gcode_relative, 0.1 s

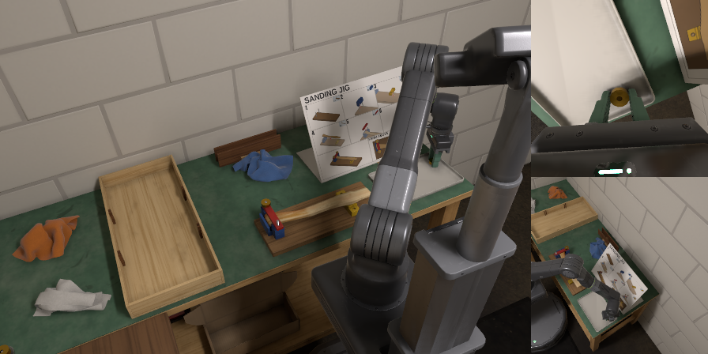R 456 -481 20, 0 0 -100, 94 -35 0, 29. Base. Camera -489 429 1050, 72 -22 -66, -36 -93 -7

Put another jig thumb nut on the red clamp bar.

G91 G1 X0.5 Y0.7 Z15.2 A0.0 B0.0 C1.5 S0.0
